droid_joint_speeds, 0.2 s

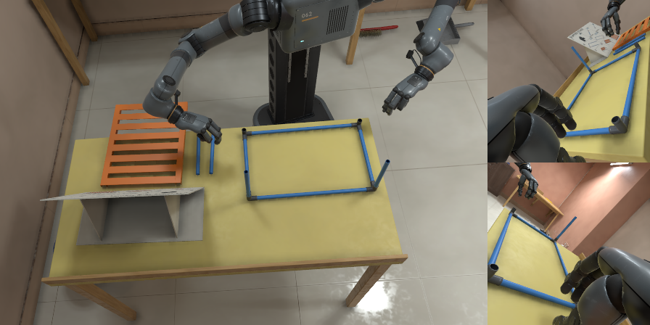R joints -31 46 51 112 116 -87 -63, 342 -482 893, 28 28 -92, 57 72 40, 29, tips 17 24 124, 26 70 125, 6 69 124, -13 40 67. L joints -8 82 -5 140 107 -31 -36, 425 146 881, 18 -38 -91, -38 82 -42, 35, tips 17 -21 123, 26 -72 124, 6 -72 125, -13 -40 67. Torso joints 568. Base. Camera 1135 -541 2051, -50 10 -86, 30 95 -6

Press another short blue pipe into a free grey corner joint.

[-0.07, 0.32, -0.17, -0.05, -0.13, -0.20, -0.22, 0.70, 0.000, 0.000, 0.000, 0.000, 0.000, 0.000, 0.000, 0.000, 0.000, 0.000, 0.000, 0.000, -0.01, 0.00, 0.02, 0.00, 0.01, 0.00, 0.00, 0.64, 0.000, 0.000, 0.000, 0.000, 0.000, 0.000, 0.000, 0.000, 0.000, 0.000, 0.000, 0.000, -0.003, 0.000, 0.000, 0.00]
